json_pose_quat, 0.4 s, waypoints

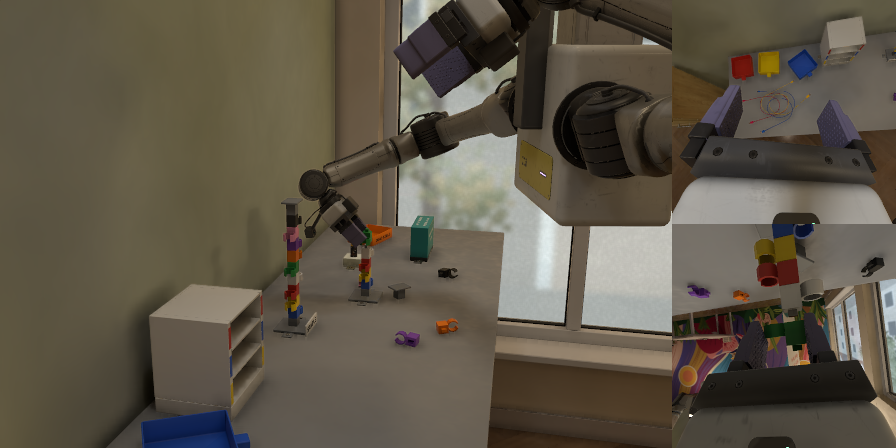R 375 -491 165, -68 17 -71, -23 -97 -1, 47. L 325 388 607, 76 -16 -63, -40 -88 -26, 94. Base. Camera 419 1217 643, 1 -97 -25, -100 -1 0
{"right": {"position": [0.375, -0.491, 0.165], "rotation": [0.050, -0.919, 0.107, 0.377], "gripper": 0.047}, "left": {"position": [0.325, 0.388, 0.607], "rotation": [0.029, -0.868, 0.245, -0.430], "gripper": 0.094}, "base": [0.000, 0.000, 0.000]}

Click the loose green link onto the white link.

{"right": {"position": [0.375, -0.492, 0.163], "rotation": [0.049, -0.918, 0.109, 0.378], "gripper": 0.040}}
